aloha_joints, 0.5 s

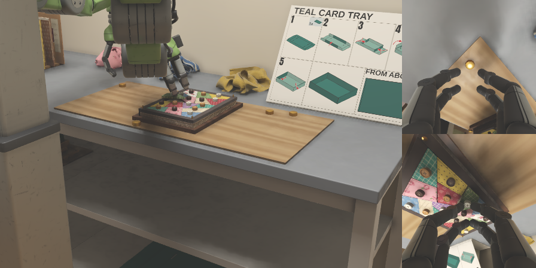R joints -38 14 27 69 111 133 113, 525 46 72, 26 -22 -94, 65 76 0, 10, tips 18 -16 147, 18 11 146, -18 7 146, -18 -6 146. L joints 15 34 32 28 139 127 -106, 602 322 58, -11 -11 -99, 70 -72 0, 31, tips 18 23 147, 18 -23 147, -18 -24 146, -18 24 146. Torso joints 734. Base. Camera -603 -762 476, 78 51 -37, 55 -84 0
[0.270, 0.585, 0.561, 0.494, 2.430, 2.221, -1.846, 0.24, 0.018, 0.023, 0.147, 0.018, -0.023, 0.147, -0.018, -0.024, 0.146, -0.018, 0.024, 0.146, -0.670, 0.252, 0.479, 1.197, 1.929, 2.323, 1.978, 0.08, 0.018, -0.016, 0.147, 0.018, 0.011, 0.146, -0.018, 0.007, 0.146, -0.018, -0.006, 0.146, 0.734, 0.000, 0.000, 0.000]

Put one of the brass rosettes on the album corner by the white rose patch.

[0.267, 0.579, 0.565, 0.500, 2.429, 2.222, -1.841, 0.25, 0.018, 0.024, 0.146, 0.018, -0.024, 0.146, -0.018, -0.024, 0.146, -0.018, 0.024, 0.146, -0.666, 0.246, 0.481, 1.204, 1.932, 2.321, 1.975, 0.00, 0.018, -0.014, 0.146, 0.018, 0.007, 0.146, -0.018, 0.005, 0.145, -0.018, -0.004, 0.145, 0.734, 0.000, 0.000, 0.000]
